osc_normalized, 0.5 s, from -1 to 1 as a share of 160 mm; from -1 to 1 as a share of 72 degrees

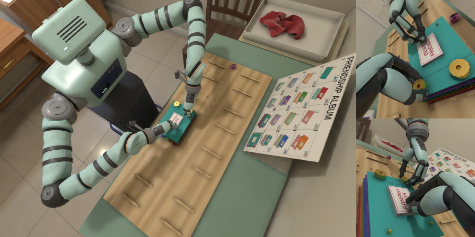R 510 -24 866, 0 48 -88, 62 69 38, 0, tips 12 36 104, 19 42 105, 3 41 105. L 544 77 860, 0 2 -100, -31 95 2, 18, tips 14 -24 104, 17 -54 105, 3 -55 105. Base. Camera 739 -164 1551, -29 24 -93, 84 53 -13

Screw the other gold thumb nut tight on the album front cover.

[0.000, 0.000, 0.000, 0.000, 0.000, 0.000, 1.00, 0.000, 0.000, 0.000, 0.000, 0.000, 0.000, 0.000, 0.000, 0.000, 0.003, 0.005, 0.003, -0.007, 0.001, -0.663, 0.56, 0.000, 0.097, 0.031, 0.001, -0.077, 0.024, -0.004, -0.035, 0.013, 0.000, 0.000, 0.000]
